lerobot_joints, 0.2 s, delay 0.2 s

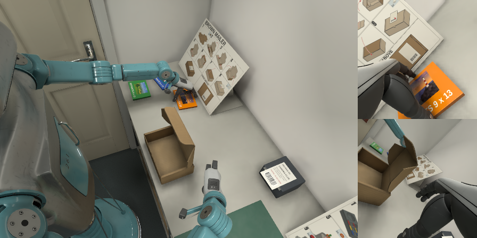R joints 43 50 -48 94 94 -41 -43, 521 -184 999, 22 29 -93, 48 80 36, 86, tips 15 -4 125, 21 97 126, 4 97 125. L joints 55 22 -40 38 48 -42 -7, 653 312 872, 1 0 -100, -99 14 -1, 72, tips 15 12 123, 15 -105 124, 6 -44 75. Torso joints 401. Base. Camera 281 -441 1781, 25 56 -79, 92 -38 2
{"right_j1.pos": 43.0, "right_j2.pos": 49.9, "right_j3.pos": -47.6, "right_j4.pos": 93.9, "right_j5.pos": 93.6, "right_j6.pos": -40.9, "right_j7.pos": -42.8, "right_grip.pos": 89, "right_thumb_x.pos": 15.3, "right_thumb_y.pos": -3.6, "right_thumb_z.pos": 124.6, "right_index_x.pos": 21.3, "right_index_y.pos": 97.3, "right_index_z.pos": 125.7, "right_middle_x.pos": 3.7, "right_middle_y.pos": 97.2, "right_middle_z.pos": 125.2, "left_j1.pos": 54.6, "left_j2.pos": 22.3, "left_j3.pos": -39.6, "left_j4.pos": 37.7, "left_j5.pos": 47.8, "left_j6.pos": -41.6, "left_j7.pos": -7.0, "left_grip.pos": 75, "left_thumb_x.pos": 14.9, "left_thumb_y.pos": 12.4, "left_thumb_z.pos": 122.9, "left_index_x.pos": 15.3, "left_index_y.pos": -105.4, "left_index_z.pos": 123.6, "left_middle_x.pos": 6.1, "left_middle_y.pos": -43.6, "left_middle_z.pos": 74.7, "t1.pos": 401.4, "forward.pos": 0.0, "left.pos": 0.0, "turn_left.pos": 0.0}

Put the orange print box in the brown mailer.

{"right_j1.pos": 43.0, "right_j2.pos": 49.8, "right_j3.pos": -47.6, "right_j4.pos": 93.9, "right_j5.pos": 93.6, "right_j6.pos": -40.9, "right_j7.pos": -42.9, "right_grip.pos": 89, "right_thumb_x.pos": 15.6, "right_thumb_y.pos": -3.5, "right_thumb_z.pos": 124.7, "right_index_x.pos": 21.2, "right_index_y.pos": 97.3, "right_index_z.pos": 125.7, "right_middle_x.pos": 3.6, "right_middle_y.pos": 97.3, "right_middle_z.pos": 125.2, "left_j1.pos": 54.5, "left_j2.pos": 22.3, "left_j3.pos": -39.6, "left_j4.pos": 37.7, "left_j5.pos": 47.8, "left_j6.pos": -41.4, "left_j7.pos": -6.9, "left_grip.pos": 54, "left_thumb_x.pos": 15.1, "left_thumb_y.pos": 0.1, "left_thumb_z.pos": 124.1, "left_index_x.pos": 15.3, "left_index_y.pos": -94.4, "left_index_z.pos": 125.6, "left_middle_x.pos": 6.5, "left_middle_y.pos": -43.3, "left_middle_z.pos": 74.9, "t1.pos": 401.4, "forward.pos": -0.1, "left.pos": 0.0, "turn_left.pos": 0.0}
